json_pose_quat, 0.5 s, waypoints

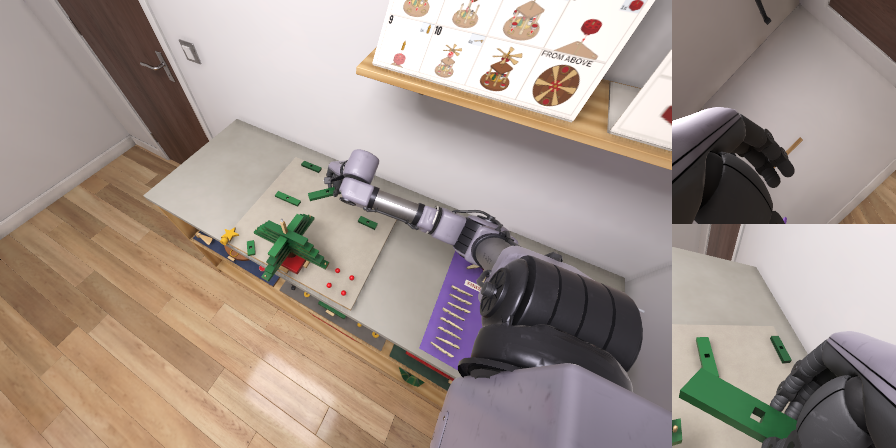R 481 -545 220, 11 11 -99, 72 -70 0, 20, tips 14 27 124, 22 63 125, 5 63 125, -12 43 55, -28 41 51. L 478 295 345, 69 8 -72, -73 12 -67, 42, tips 15 -18 124, 23 -76 125, 5 -75 125, -13 -76 122, -34 -76 109. Base. Head -60 58. Camera 194 -60 894, 27 -46 -84, -87 -50 0
{"right": {"position": [0.481, -0.545, 0.220], "rotation": [0.028, -0.918, -0.389, -0.071], "gripper": 0.020, "thumb": [0.014, 0.027, 0.124], "index": [0.022, 0.063, 0.125], "middle": [0.005, 0.063, 0.125], "ring": [-0.012, 0.043, 0.055], "little": [-0.028, 0.041, 0.051]}, "left": {"position": [0.478, 0.295, 0.345], "rotation": [0.302, -0.626, 0.686, -0.216], "gripper": 0.042, "thumb": [0.015, -0.018, 0.124], "index": [0.023, -0.076, 0.125], "middle": [0.005, -0.075, 0.125], "ring": [-0.013, -0.076, 0.122], "little": [-0.034, -0.076, 0.109]}, "base": [0.000, 0.000, 0.000], "head": [-1.051, 1.006]}

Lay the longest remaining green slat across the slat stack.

{"right": {"position": [0.532, -0.470, 0.291], "rotation": [0.039, -0.825, -0.559, -0.068], "gripper": 0.005, "thumb": [0.017, 0.048, 0.118], "index": [0.021, 0.052, 0.122], "middle": [0.005, 0.053, 0.121], "ring": [-0.012, 0.042, 0.056]}, "left": {"position": [0.478, 0.295, 0.344], "index": [0.023, -0.075, 0.125], "ring": [-0.014, -0.076, 0.122]}}
